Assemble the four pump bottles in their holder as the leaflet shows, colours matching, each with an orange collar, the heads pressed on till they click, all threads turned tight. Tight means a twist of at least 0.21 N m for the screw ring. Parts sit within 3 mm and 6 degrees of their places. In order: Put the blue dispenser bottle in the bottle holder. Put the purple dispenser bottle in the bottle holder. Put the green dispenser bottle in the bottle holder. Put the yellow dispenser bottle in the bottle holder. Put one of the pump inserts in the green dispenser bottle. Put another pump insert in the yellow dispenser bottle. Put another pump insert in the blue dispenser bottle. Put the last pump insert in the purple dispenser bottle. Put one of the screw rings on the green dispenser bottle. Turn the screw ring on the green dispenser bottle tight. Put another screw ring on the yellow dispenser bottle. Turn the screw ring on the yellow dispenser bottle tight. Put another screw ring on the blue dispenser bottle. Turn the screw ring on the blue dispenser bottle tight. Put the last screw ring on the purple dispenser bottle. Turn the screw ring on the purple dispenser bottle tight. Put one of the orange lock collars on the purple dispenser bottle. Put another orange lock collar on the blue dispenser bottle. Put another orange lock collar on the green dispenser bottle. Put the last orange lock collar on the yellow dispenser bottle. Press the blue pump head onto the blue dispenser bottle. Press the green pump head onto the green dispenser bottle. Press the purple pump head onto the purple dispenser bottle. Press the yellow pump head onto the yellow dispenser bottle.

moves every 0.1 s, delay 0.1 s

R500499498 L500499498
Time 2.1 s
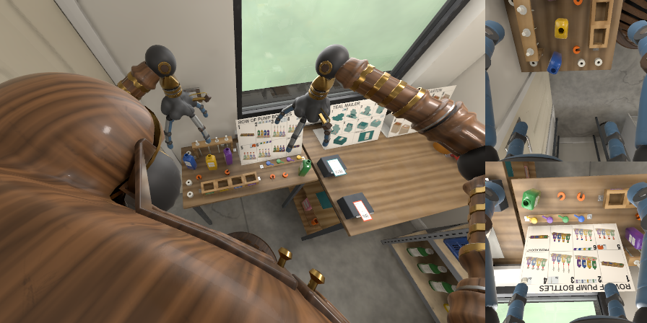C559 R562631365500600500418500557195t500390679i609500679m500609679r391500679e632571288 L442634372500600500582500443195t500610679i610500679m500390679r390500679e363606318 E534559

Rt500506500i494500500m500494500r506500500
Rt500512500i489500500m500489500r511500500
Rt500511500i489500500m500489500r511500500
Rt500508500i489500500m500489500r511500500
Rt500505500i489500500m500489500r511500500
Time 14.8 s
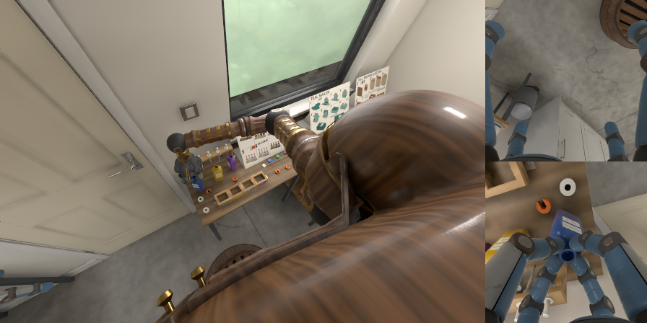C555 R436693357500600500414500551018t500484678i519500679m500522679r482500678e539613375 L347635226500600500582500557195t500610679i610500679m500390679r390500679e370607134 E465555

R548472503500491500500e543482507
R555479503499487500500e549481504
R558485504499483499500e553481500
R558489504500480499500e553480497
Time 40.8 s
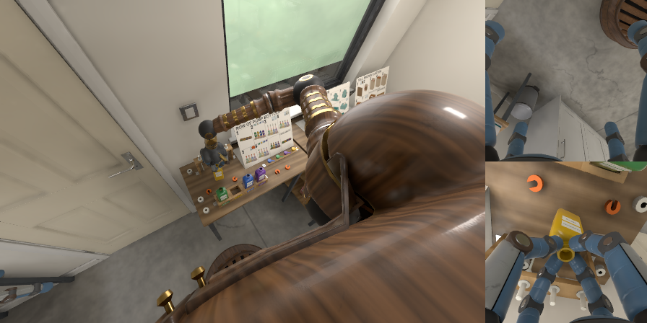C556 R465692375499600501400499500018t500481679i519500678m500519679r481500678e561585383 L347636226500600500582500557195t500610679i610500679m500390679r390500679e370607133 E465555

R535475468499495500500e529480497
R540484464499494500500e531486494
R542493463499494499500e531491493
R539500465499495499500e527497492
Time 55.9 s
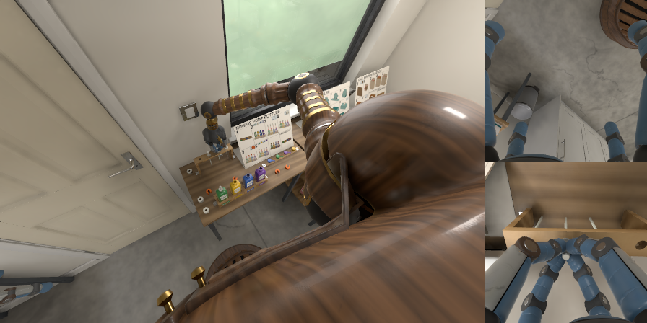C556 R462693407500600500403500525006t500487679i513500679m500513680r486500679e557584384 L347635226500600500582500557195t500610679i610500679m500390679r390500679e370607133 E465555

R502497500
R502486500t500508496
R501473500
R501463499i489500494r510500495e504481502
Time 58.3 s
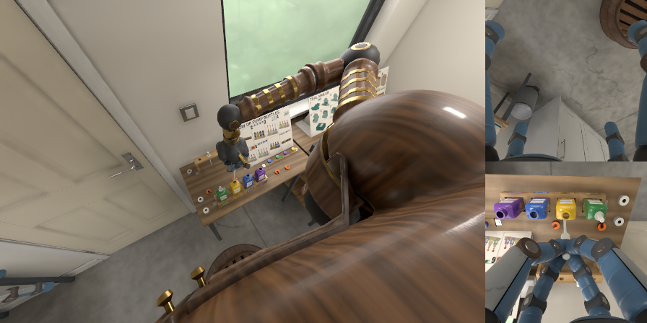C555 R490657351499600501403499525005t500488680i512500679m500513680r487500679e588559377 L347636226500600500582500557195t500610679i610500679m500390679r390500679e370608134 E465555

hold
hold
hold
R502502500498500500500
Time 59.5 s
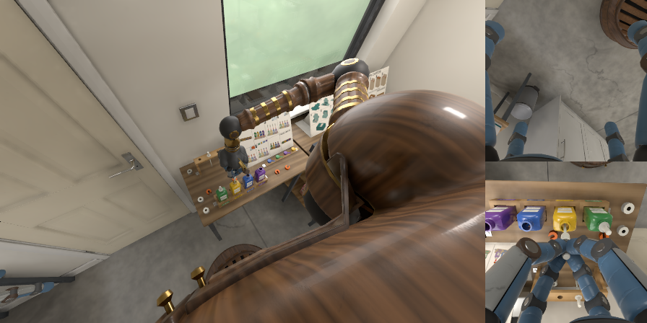C555 R490673351500600496403501524005t500488680i512500679m500513680r487500679e587570377 L347636226500600500582500557195t500610679i610500679m500390679r390500679e370608134 E465555

R501529499501500501500
R501525499
R501523500
R501518500
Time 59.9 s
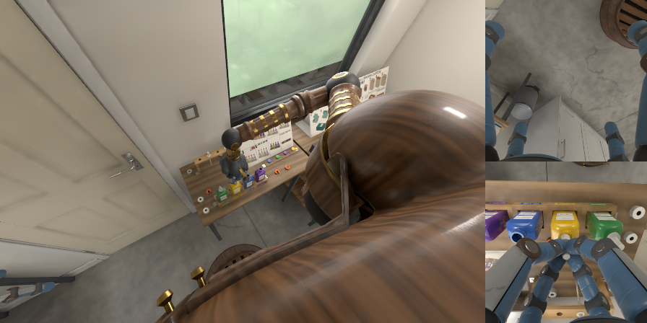C555 R491687351499600496403500524005t500488680i512500679m500513680r487500679e586580377 L347636226500600500582500557195t500610679i610500679m500390679r390500679e370608134 E465555

R501512499
hold
R501501499
hold
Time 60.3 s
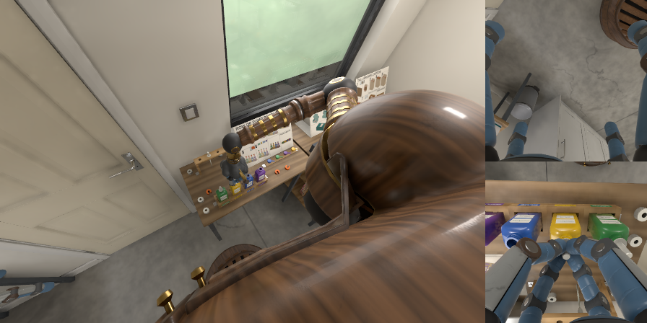C555 R491691351499600497403500524005t500488680i512500679m500513680r487500679e586583376 L347636226500600500582500557195t500610679i610500679m500390679r390500679e370608134 E465555

hold
Rt500508495i490500494m501489494r509499495
Rt500503498i496500498m500496498r503500498
Rt500499500i501500500m500501500r499500500
Rt500499500i501500500m500501500r499500500
Rt500498500i502500500m500502500r498500500
R501498500t500498500i502500500m500502500r498500500
R501489500t500494500i505500500m500506500r494500500
R500480501t500490499i510500499m500510499r489500500e500484503
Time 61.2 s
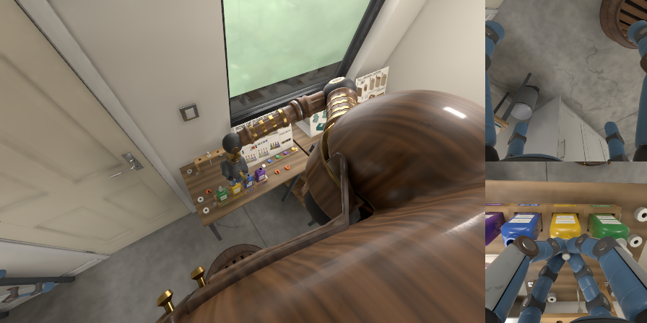C555 R491691351499600497403500524011t500485680i515500680m500516680r484500679e586583377 L347636226500600500582500557195t500610679i610500679m500390679r390500679e370608134 E465555

R493478509t500486499i514500499m500513499r485500500
R484480518t500488499i513500500m500512499r487500500
R474484531500501500500t500493500r493500500
R466488541r498500500e469492511
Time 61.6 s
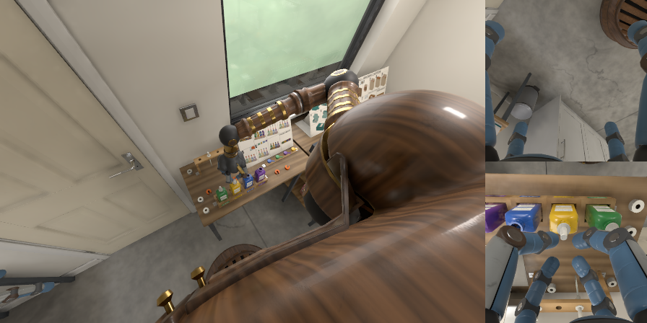C555 R487682355499600497403500524037t500471679i527500678m500528679r470500679e583577379 L347636226500600500582500557195t500610679i610500679m500390679r390500679e370608134 E465555

R461492545501501500500
R460495546502501500500i501500500
R460498546502501500500e462503508
R461501546502502500500e459503507
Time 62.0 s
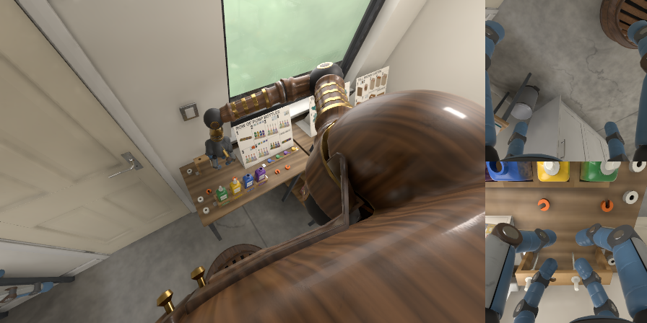C556 R471678374500600497403501526044t500468679i531500679m500532679r468500679e570575383 L347636226500600500582500557195t500610679i610500679m500390679r390500679e370607133 E465555

R463505545e460507505
R465509541502501501500e462510503
R474512531e471510501
R485514519
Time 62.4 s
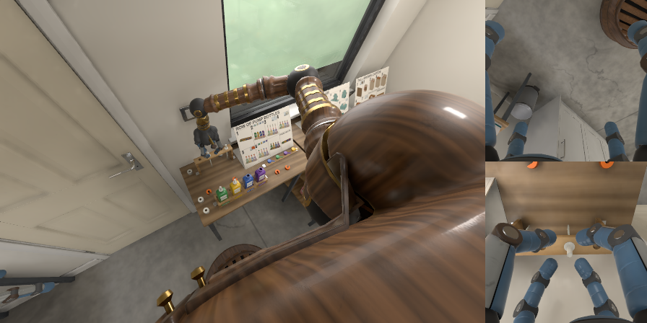C555 R454681394501600498404501528044t500468679i532500679m500532679r468500679e552578385 L347637226500600500582500557195t500610679i610500679m500390679r390500679e370608133 E465555

R495510509
hold
hold
hold
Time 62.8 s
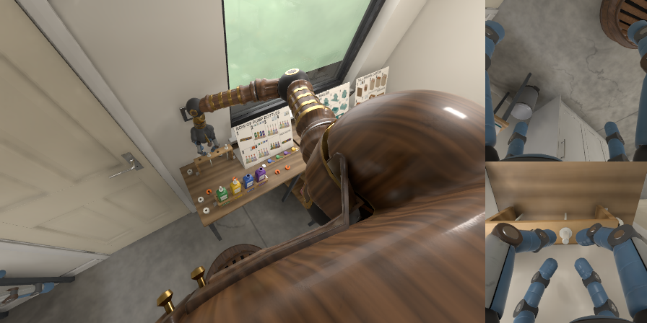C556 R449685399500600499404500528044t500468679i532500679m500532679r468500679e548581385 L347636226500600500582500557195t500610679i610500679m500390679r390500679e371608133 E465555

R502507500501500500500t500503500i497500500m500498500r502500500
R501515500t500505500i495500500m500495500r504500500
R501519500501499500500t500505500i495500500r504500500
R502517499t500505500i495500500m500495500r504500500
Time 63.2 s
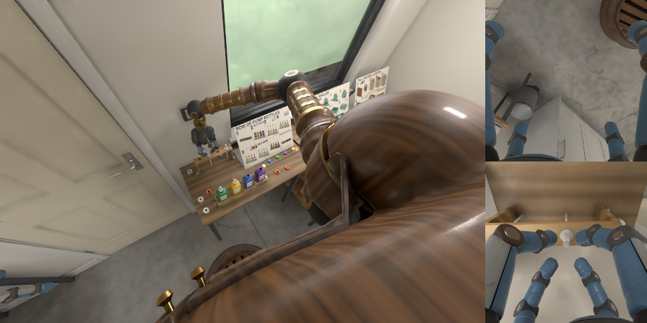C555 R449688400500600500404500528039t500471679i530500679m500530679r470500679e547583385 L347636226500600500582500557195t500610679i610500679m500390679r390500679e370608133 E465555

R502513499t500505500i495500500m500495500r504500500e496506499
R502509500t500505500i495500500m500495500r505500500
R502504500t500505500i494500500m500495500r505500500
Rt500505500i494500500m500495500r505500500
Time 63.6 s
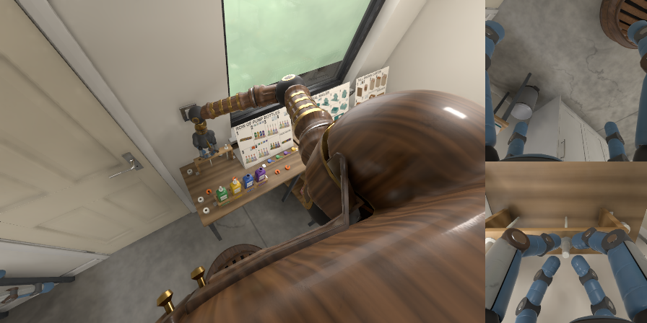C556 R449694399500600501404500527027t500477679i524500679m500524679r475500679e546586384 L347636226500600500582500557195t500610679i610500679m500390679r390500679e370608133 E465555

Rt500505500i494500500m500495500r505500500
Rt500505500i494500500m500494500r505500500
Rt500505500i494500500m500494500r505500500
Rt500506500i493500500m500494500r505500500
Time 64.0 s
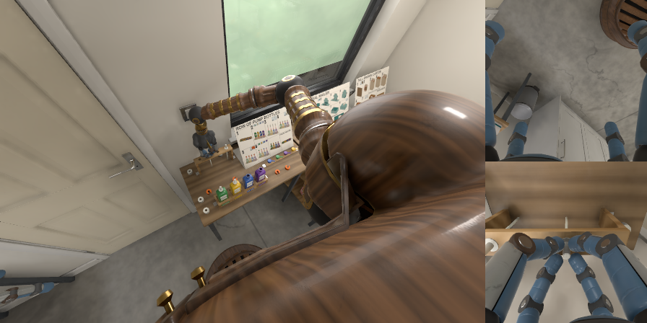C556 R449694399500600501404500527016t500483679i518500680m500519679r480500679e546586384 L347636226500600500582500557195t500610679i610500679m500390679r390500679e370608133 E465555

Rt500506500i493500499m500494500r506500500
Rt500501499i498500499m500498499r506500500
Rr504500499
Rt500506497i491500496m500492496r505500497
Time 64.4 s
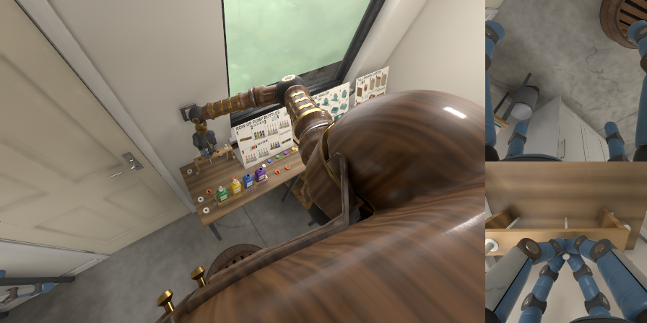C555 R449694399500600501404500527007t500487681i513500681m500514681r485500680e546586384 L347636226500600500582500557195t500610679i610500679m500390679r390500679e370608133 E465555

Rt500510496i486500493m500488494r508500494
hold
R501498500r509500495
R501487500
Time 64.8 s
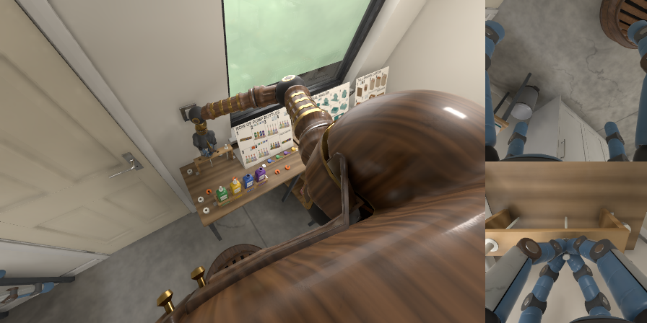C555 R449694399500600501404500527006t500488680i512500680m500514680r486500679e546586384 L347636226500600500582500557195t500610679i610500679m500390679r390500679e370608133 E465555

R501474500
R502465500e504480503
R501460500t500509495i486499492m501486493r511499494e504476503
R501458499i485499491m501485492r512499493e502476503
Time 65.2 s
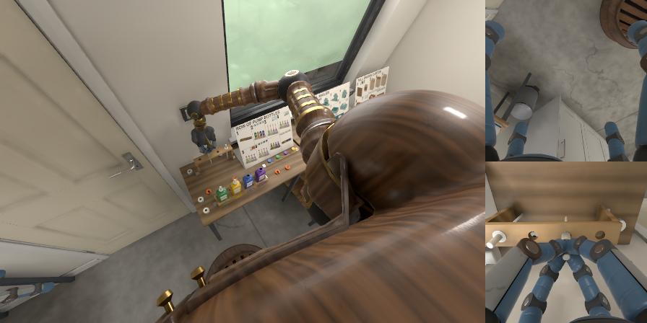C556 R449685399500600501404500528006t500488680i512501680m500514680r486500679e548581385 L347636226500600500582500557195t500610679i610500679m500390679r390500679e371608133 E465555

R501458499t500510494e502478502
R501458500r512500493e504479501
R502459500e502478501
R507467497
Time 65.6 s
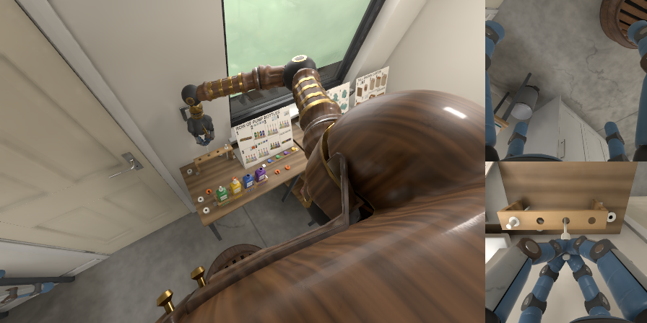C555 R449666399500600501404499527005t500488679i512500680m500513680r486500679e550570386 L347636226500600500582500557195t500610679i610500679m500390679r390500679e371608133 E465555

R513473493
R527478484
R540483475e538485495
R549488470t500509495i486499492m501486492r511500494e545485492
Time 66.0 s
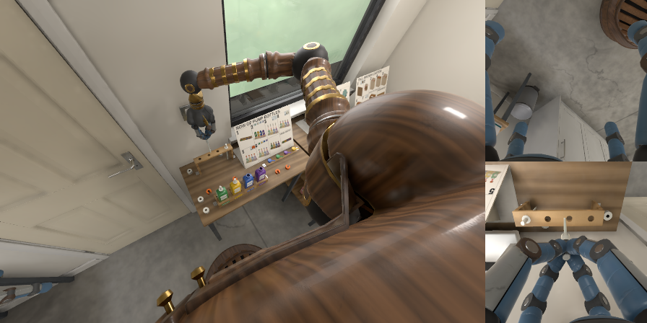C556 R453654397500600501404500528005t500489679i512500680m500514680r486500679e558561385 L347635226500600500582500557195t500610679i610500679m500390679r390500679e370607133 E465555

R553492468t500510495i485499492m501485492r512500493e548489489
R554496467e548494487
R553497467e549495484
R553501467e548496481
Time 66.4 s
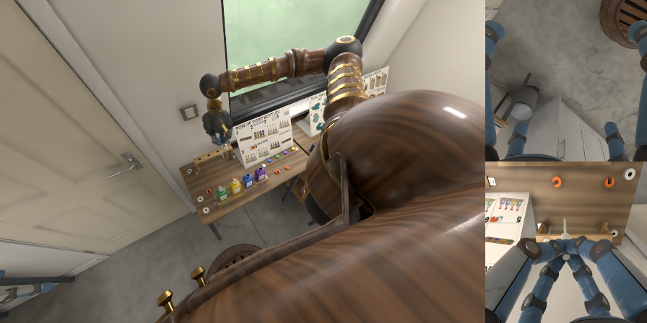C556 R476650382499600502404499527005t500488680i512500680m500513680r486500679e579557380 L347636226500600500582500557195t500610679i610500679m500390679r390500679e370608133 E465555

R553504467e546497479
R551505468e545499477
R547510470e540502477
R535514477e527506483
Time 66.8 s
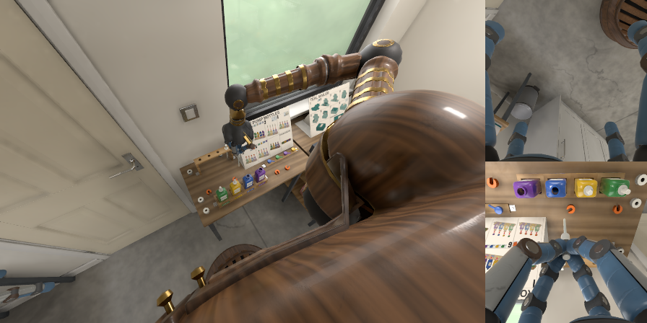C555 R498652368499600502404499527005t500488680i512500680m500513680r486500679e600556371 L347637226500600500582500557195t500610679i610500679m500390679r390500679e370608133 E465555

R521513486e517506490
R510510494e507506496
Rt500508496i488499494m502489494r508500496e500502500
hold
